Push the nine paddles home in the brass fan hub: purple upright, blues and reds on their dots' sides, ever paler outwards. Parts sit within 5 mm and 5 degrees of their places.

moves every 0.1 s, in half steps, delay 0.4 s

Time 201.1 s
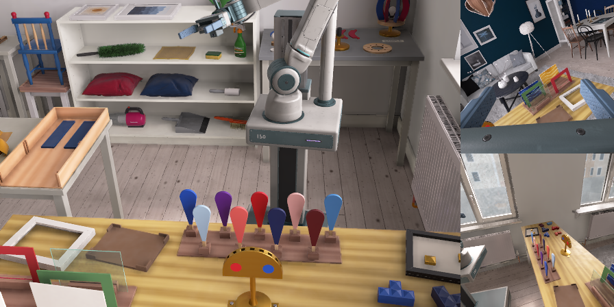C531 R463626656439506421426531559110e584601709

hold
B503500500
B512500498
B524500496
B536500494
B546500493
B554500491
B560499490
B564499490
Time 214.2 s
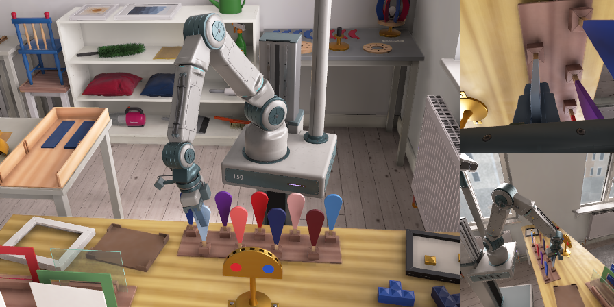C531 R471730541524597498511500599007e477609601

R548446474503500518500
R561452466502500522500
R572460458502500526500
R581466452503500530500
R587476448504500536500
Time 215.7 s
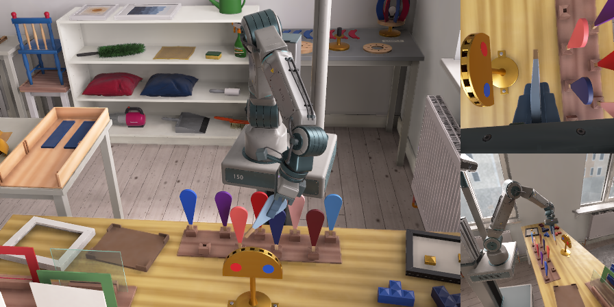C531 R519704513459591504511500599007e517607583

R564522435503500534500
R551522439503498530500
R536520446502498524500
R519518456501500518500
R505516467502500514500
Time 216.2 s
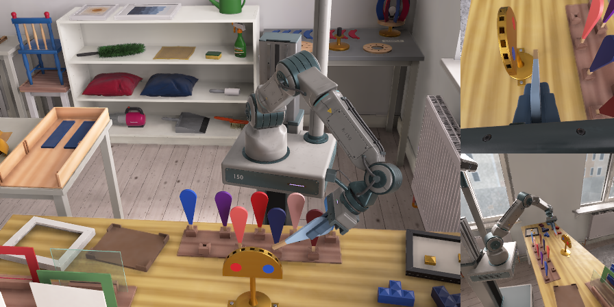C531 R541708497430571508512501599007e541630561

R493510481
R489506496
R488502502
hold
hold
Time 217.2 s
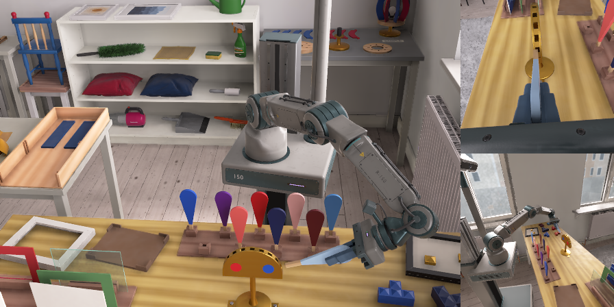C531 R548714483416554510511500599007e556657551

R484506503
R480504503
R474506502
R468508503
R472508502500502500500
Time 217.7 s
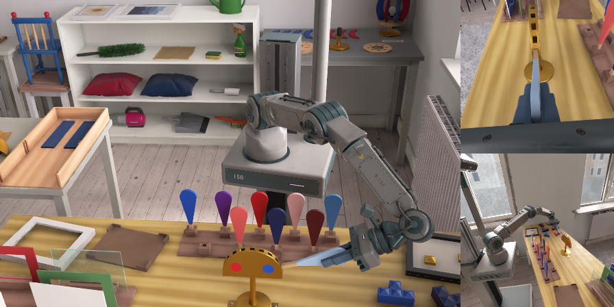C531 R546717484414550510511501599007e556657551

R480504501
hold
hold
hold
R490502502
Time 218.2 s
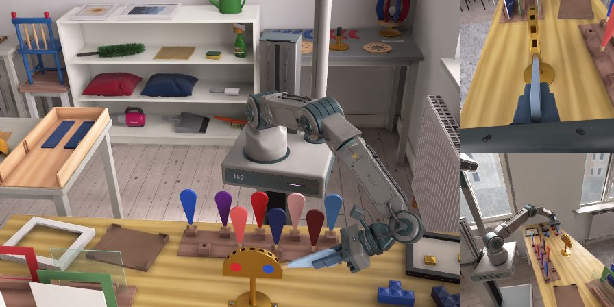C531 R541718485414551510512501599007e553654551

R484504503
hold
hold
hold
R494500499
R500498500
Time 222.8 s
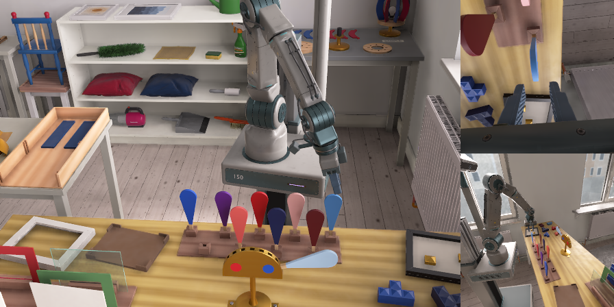C531 R567710550528596496513500599031e516595608

hold
R498510500
R496528499500498502500
R496548499501498504500
R498566498
R498568500
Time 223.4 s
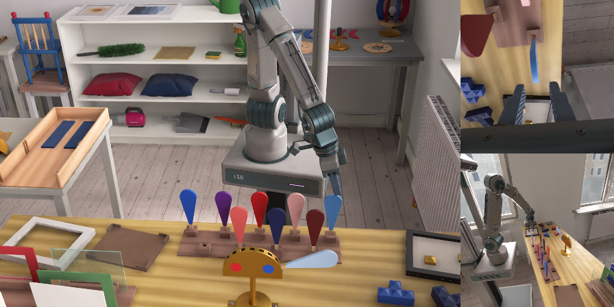C531 R567711550528596496513500599031e516596607

R498558500
R498540500498500500488
R500522502
R500510502
hold
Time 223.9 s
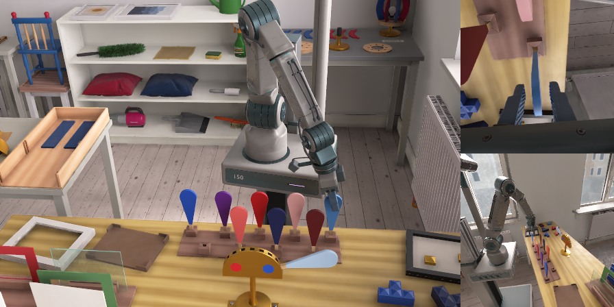C531 R566726549526597497512500599031e515600595

hold
R500498498500500500481
hold
R500500500
hold
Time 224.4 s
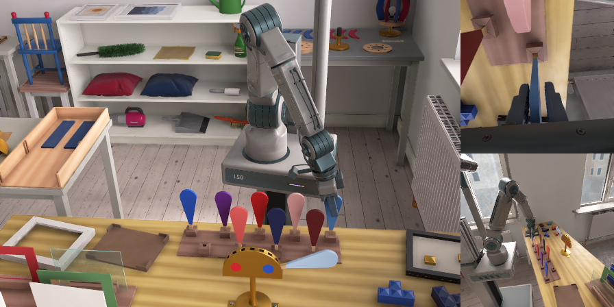C531 R566731549526597496512501599019e516603590

R500498500
R500486500
R498468500
R498448500
R500436498500500502500
R504434485501500508500
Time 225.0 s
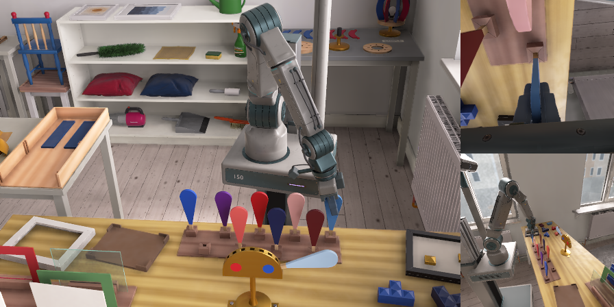C531 R566730549526597496512500599007e515603590

R509438466502500514500
R511444445503500520500
R511450427502500526500
R508456412503500532500
R500462401504500538500
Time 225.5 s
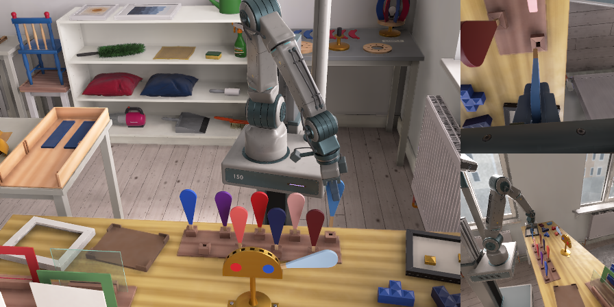C531 R567715547522598497512501599007e516598601

R485468395504500540500
R471474393502500540500
R457480396502500538500
R447484399504500538500
R440492406504500540500
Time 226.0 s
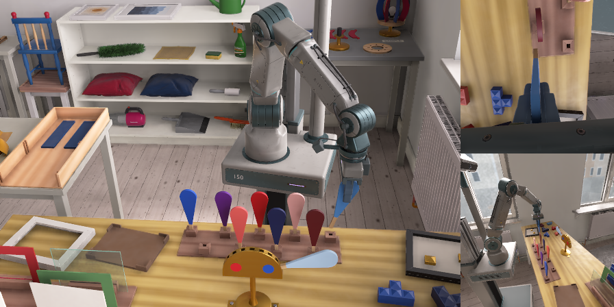C531 R568702525494600501512500599007e523603590

R439498413502500540500
R445504426502498536500
R452508439503498532500
R460512454502498526500
R468514465501500520500
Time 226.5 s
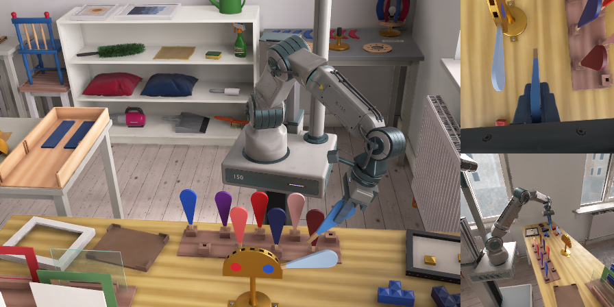C531 R555698498459591505513500599007e533619569

R477512481
R483510495
R490506502
hold
hold
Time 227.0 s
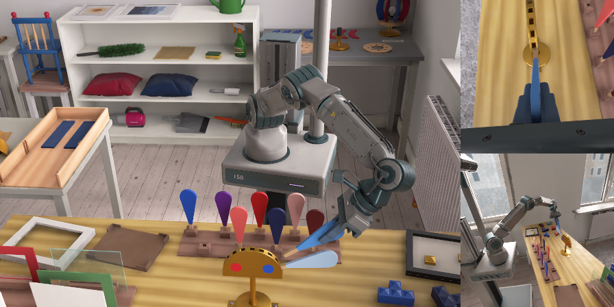C531 R544701485438578507512501599007e541634558

hold
R496502503
R492506501
R490506502
R488506502
R486508502
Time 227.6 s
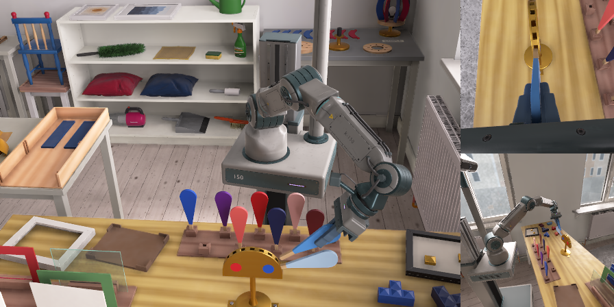C531 R542702485438578507512501599007e540635557

R484512503
R482514503
R478516504
R474516502502500500500
R474516502
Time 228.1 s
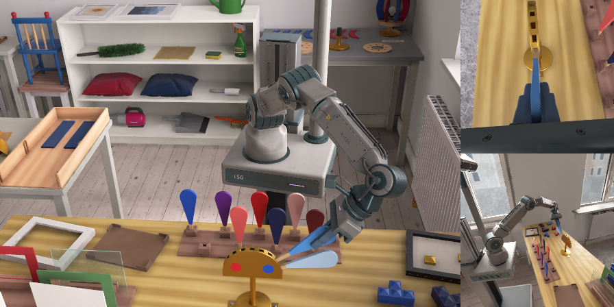C531 R540704485438578507512501599007e539634557

R480514503
R486510502
hold
R486508500
hold
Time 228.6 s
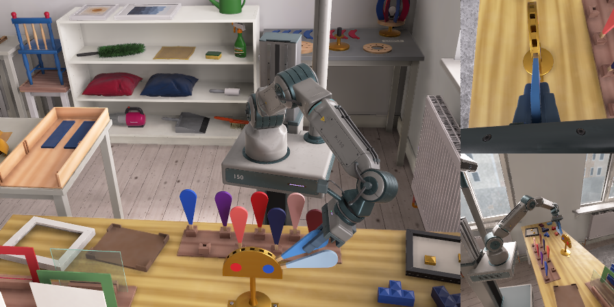C531 R535707485438578507512501599007e536633557

R486508500500502500500
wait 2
R492504501
R498500500
R500498500
hold
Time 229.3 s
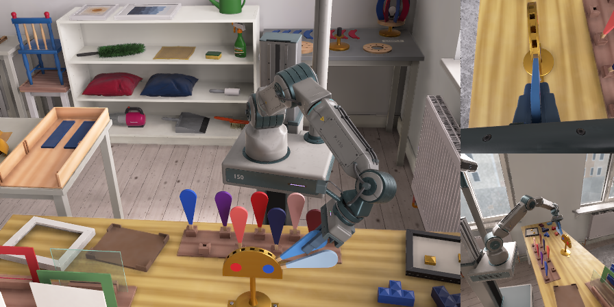C531 R535707486437578506511501599007e536633557

R500498500
hold
R500500502500500502524
hold
hold
hold
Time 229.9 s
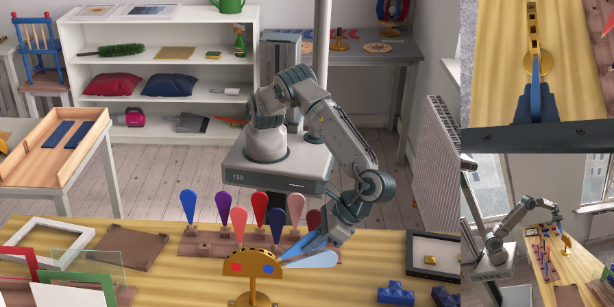C531 R535707485438578507512501599007e536633557

R502498500
R510490498
R516484497
R506480499
R488480500
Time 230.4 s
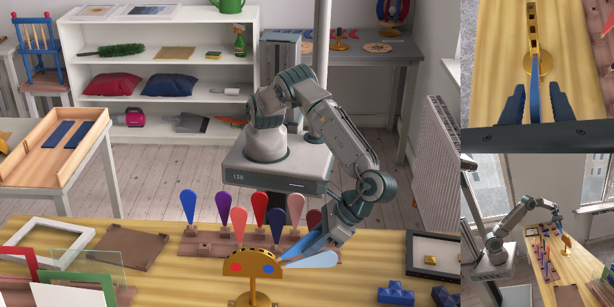C531 R535707486437578507512501599031e537633557

R466478505500500498500
R451480512e462468516
R437482526500500498500
R427484540499500496500
R419486554499500496500
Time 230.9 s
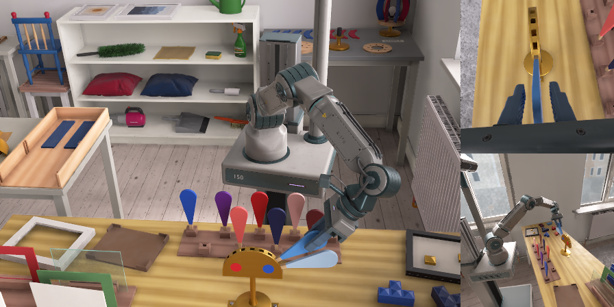C531 R536703485437578507512501599031e537633558

R417488564499500496500
R418492572499500496500
R419494576499500496500
R420498580501500494500
R422502581501500494500
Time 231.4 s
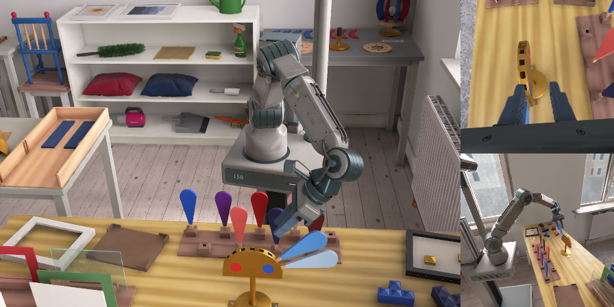C531 R517698495440579506512501599031e525620567

R424502583501500494500
R426504583499500494500
R426506583499500494500
R427508585501500494500
R427510585501502494500
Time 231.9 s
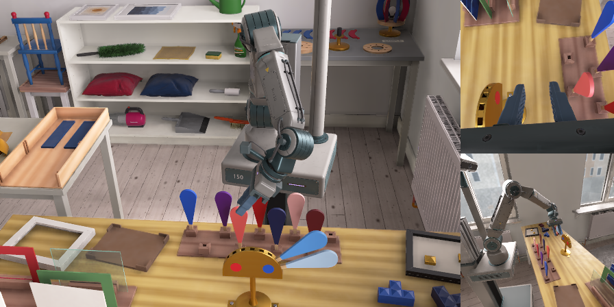C531 R495698517443582506511501599031e516605586

R428512582499502496500
R430516582499500496500
R432518580
R438520571500500498500
R447520561500500498500
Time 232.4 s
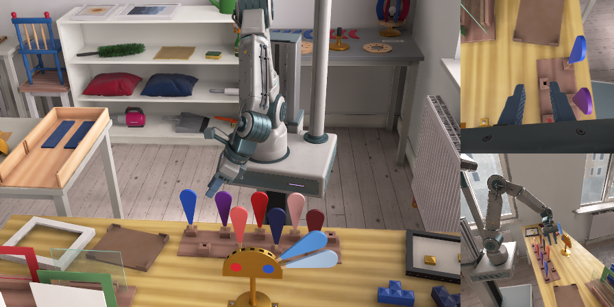C531 R475700539448585505512501599031e512597604

R459522549
R471522535
R484522517
R495520505
R500514500
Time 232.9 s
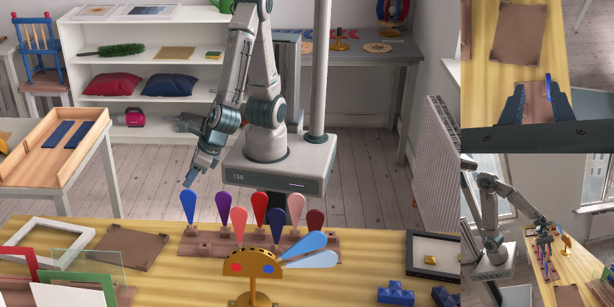C531 R458705559450587505511501599031e511594615

hold
hold
R500498500500500498500
hold
hold
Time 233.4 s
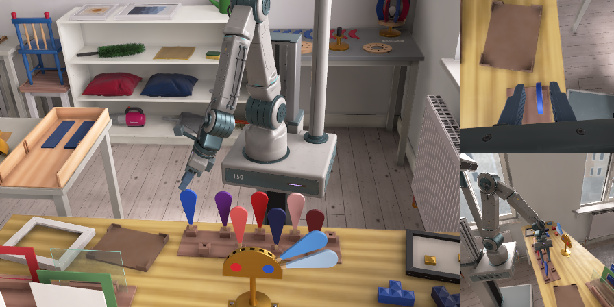C531 R455710562450586505511501599031e509594614

R500518502
R500538502502502502500
R500556500
R500564500
R502558502
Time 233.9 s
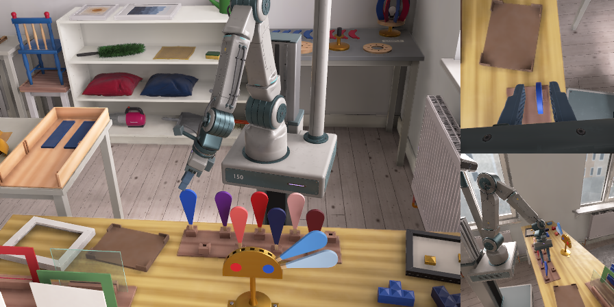C531 R455710562451587504511501599031e509594614

R500546500500500500488
R500530500
R500516500
hold
hold
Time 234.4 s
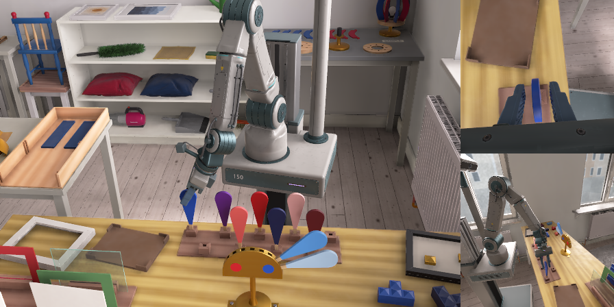C531 R455725562450586506512500599031e504599602

R500500500498500500481
hold
hold
hold
R500498500
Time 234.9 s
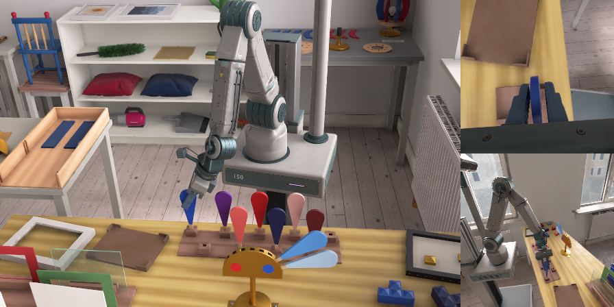C531 R455728562450586506512500599007e502601598

R500486500
R500470500
R500448500
R502434498
R514428488500500502500
R526430475503500504500
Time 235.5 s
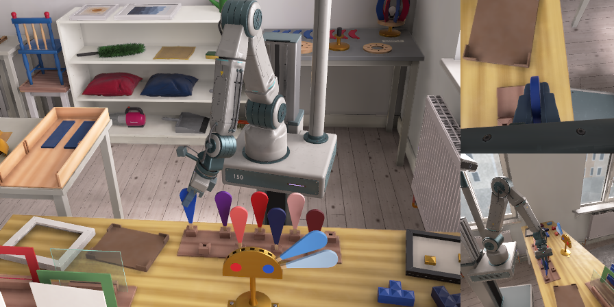C531 R456726562450586505512501599007e503600599

R542432459503500506500
R553436449501500508500
R561442439502500512500
R568450434502500514500
R574458429501500516500
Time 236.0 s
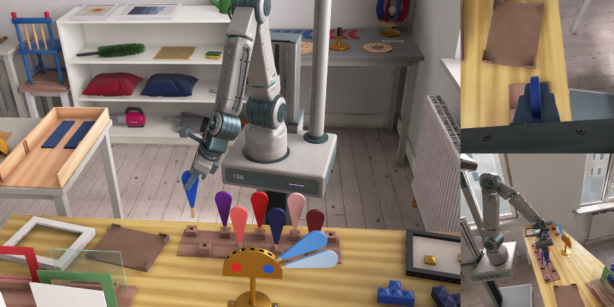C531 R460708558448585506512500599007e510595612

R575464427501500520500
R575470427502500522500
R575474425502500524500
R577476425502498524500e516534421
R577478425502498526500
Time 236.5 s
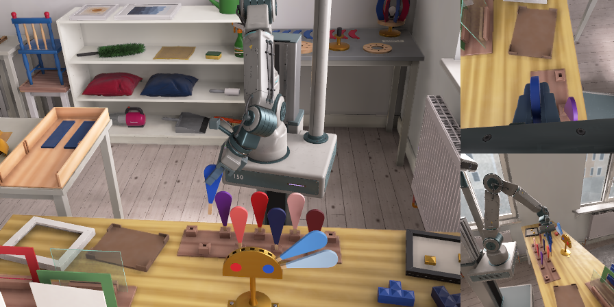C531 R478694541438578507512501599007e515595609

R577480425502500524500
R577482423504500524500
R576484421504500522500
R576488421501498520500
R574490421501498518500
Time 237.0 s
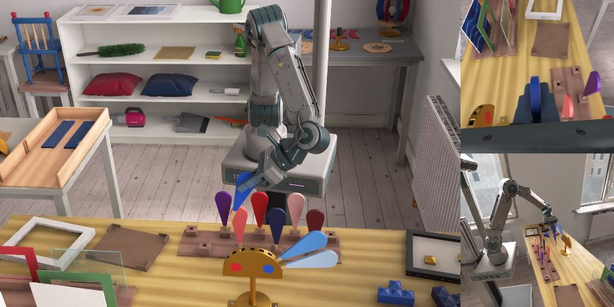C531 R499687521422563509512501599007e519603589

R570494422500500514500
R562500429502500512500e562574447
R549504439502498510500e569568463
R537506452499498506500e559558476
R523508464499498504500e536544482
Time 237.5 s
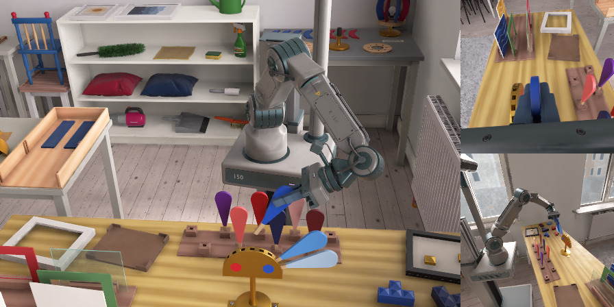C531 R520684500412547510512501599007e533620568

R505510481e516524487
R495510495
R494508501500500500500
hold
hold
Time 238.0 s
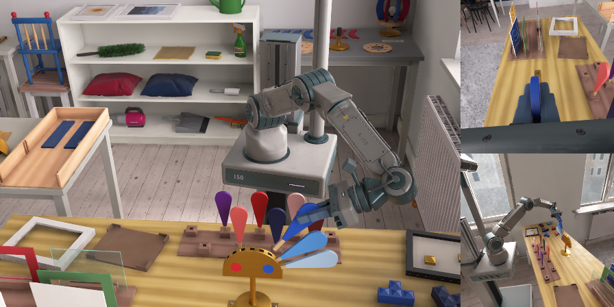C531 R531685486409541510511501599007e548637558

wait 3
R496504501
R492508501
R492510501
R492510501
R492512501
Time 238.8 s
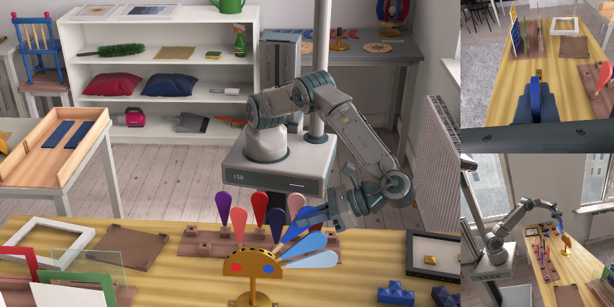C531 R530687486409541510511501599007e548638557

R488514502
R486520502
R484524503
R482524501
R484522501
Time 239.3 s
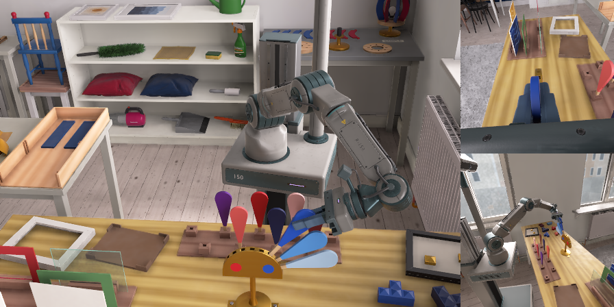C531 R528689486409541510511501599007e547638557

R486518500
R490512502
R490514500
hold
R488512500
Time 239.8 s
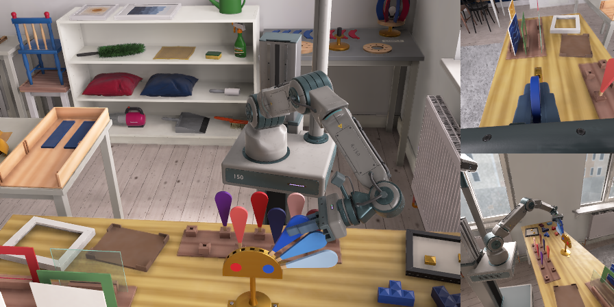C531 R525694487409541510511501599007e546638556

hold
hold
R494506499
R498500498
R500498500
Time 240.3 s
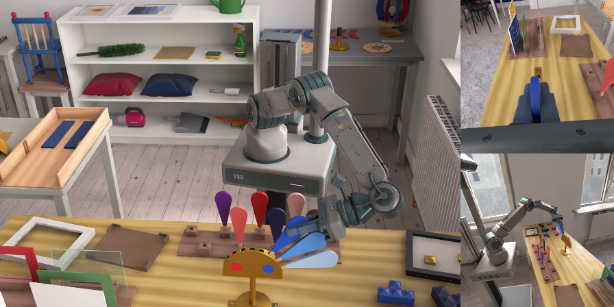C531 R525694487409540509511501599007e546638557

hold
R500498500
hold
R500500500500500500524
R502500500
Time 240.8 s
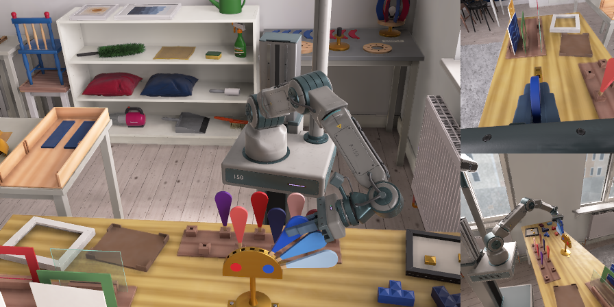C531 R525694487410541510511501599007e545638557

hold
hold
R500498500
R506488501
R514478500
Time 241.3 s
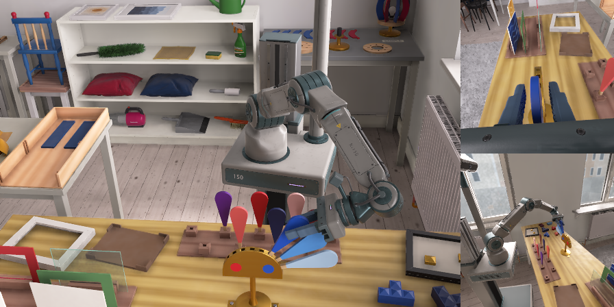C531 R525694487410542510512501599031e545638557

R514472498499500494500
R508470499497500484500
R502468500498500476500
R498468502497500468500
R495474509496502464500
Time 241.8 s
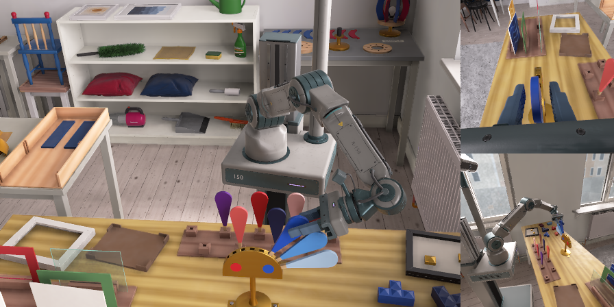C531 R527691487410542510511501599031e546637557

R487476518496502462500
R485484531496500460500
R487494543496500460500
R491504554496500460500
R492514564496500460500
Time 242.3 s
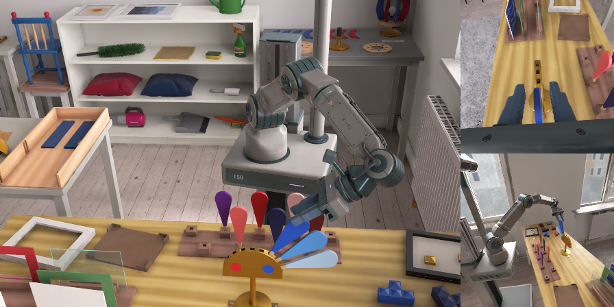C531 R527684487422562509512501599031e540629561

R491522572496502460500
R492528578496502460500
R495538580496500462500
R497542582496500462500
R499546579496500460500
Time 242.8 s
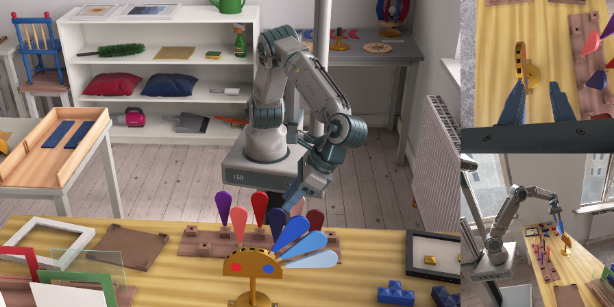C531 R524683499449586505512501599031e525611577

R500548573496500460500
R502546562496502460500
R504542552496502460500
R506538539498500462500
R507534529499500466500
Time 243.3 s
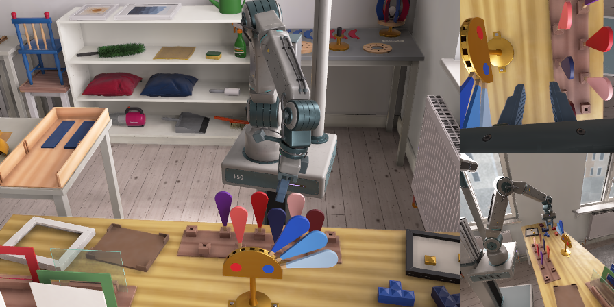C531 R523693521483599501512501599031e516599598

R505530519498500472500
R504528514497500480500
R501526506498500488500
R500522502
R500512500
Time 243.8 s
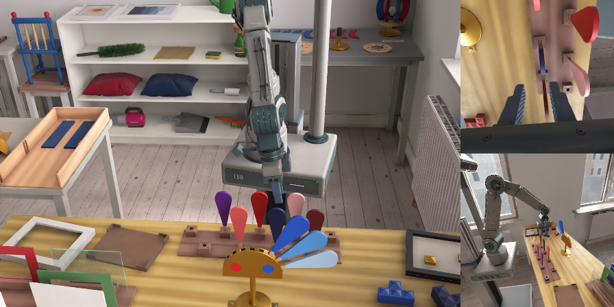C531 R524705533518598497513500599031e511596607

hold
hold
hold
R500520500
R500542500500498502500
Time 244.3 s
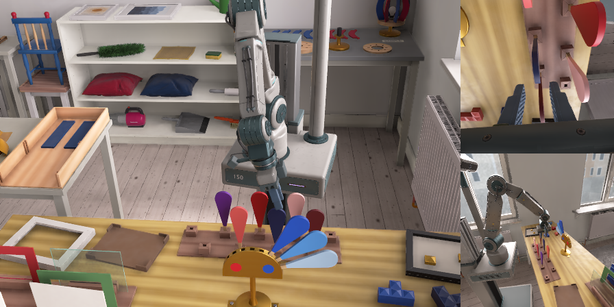C531 R525711535528596495513501599031e507597605

R500562498
R500568500
R500564500
R500550500500500500488
R500532500
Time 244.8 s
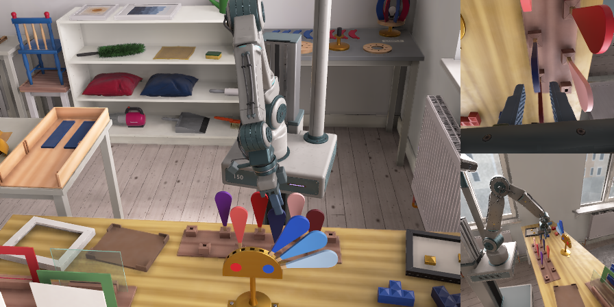C531 R524717535527596496513501599031e506599602

R500516500
R500506500
hold
hold
R500500500500500500481
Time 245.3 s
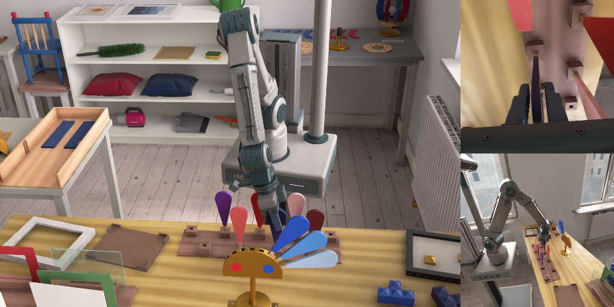C531 R524730535527596496513500599019e501604591

hold
hold
hold
R500492500
R500478500
R500458502
